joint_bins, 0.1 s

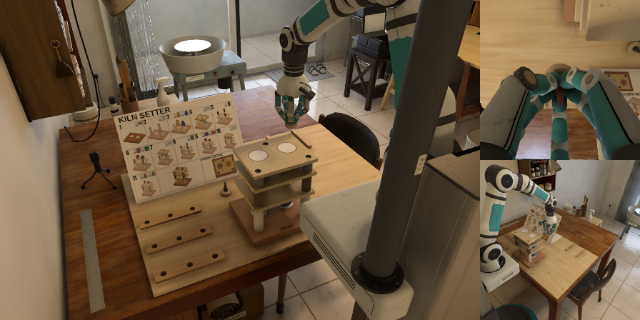R joints -3 16 109 0 54 -34, 550 24 277, 1 0 -100, 80 60 0, 7, tips 0 -11 146, 10 -3 146, 7 10 146, -8 9 145, -11 -4 145. Torso joints 740. Base. Camera -383 560 860, 77 -29 -57, -38 -93 -4

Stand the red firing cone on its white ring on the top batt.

120 121 133 128 131 136 0 128 128 128 128 128 128 128 128 128 128 128 128 128 128 128 128 128 128 128
